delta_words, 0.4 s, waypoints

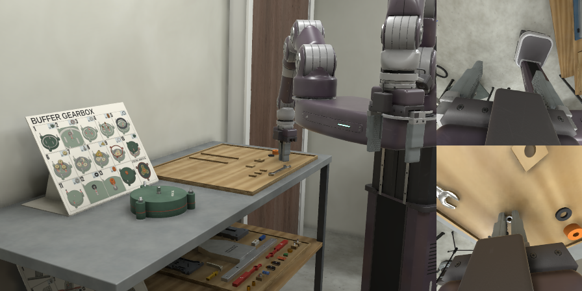R 270 461 2011, 0 100 0, -52 0 85, 12. L 344 208 985, 0 100 0, -42 0 91, 94. Base. Camera 483, 0 20 98, 100 -1 0

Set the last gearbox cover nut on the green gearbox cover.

R left 1 up 15 close 5 L right 0 B500500500
